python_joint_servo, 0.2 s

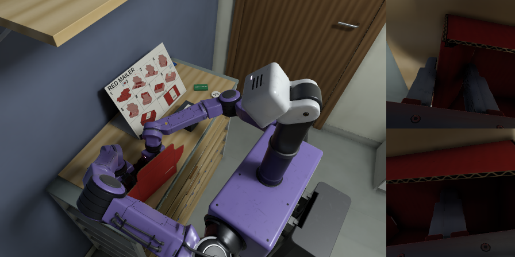R joints 72 20 90 79 62 86 36, 497 4 888, -12 22 -97, -8 -97 -22, 0. L joints 111 15 35 82 118 68 14, 508 139 908, -21 -1 -98, -7 -100 3, 38. Torso joints 824. Base. Camera 3 406 1927, 37 -52 -77, -80 -60 2
right.servo_j([1.256, 0.344, 1.563, 1.382, 1.084, 1.509, 0.633])
right.gripper.move(0.000)
left.servo_j([1.935, 0.257, 0.611, 1.429, 2.055, 1.181, 0.241])
left.gripper.move(0.038)
torso.move(0.824)
base.move(0.000, 0.000, 0.000)

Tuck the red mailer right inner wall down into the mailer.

right.servo_j([1.240, 0.329, 1.554, 1.345, 1.093, 1.508, 0.612])
left.servo_j([1.935, 0.195, 0.576, 1.401, 2.023, 1.213, 0.277])
left.gripper.move(0.028)
torso.move(0.823)
base.move(0.000, 0.000, -0.001)
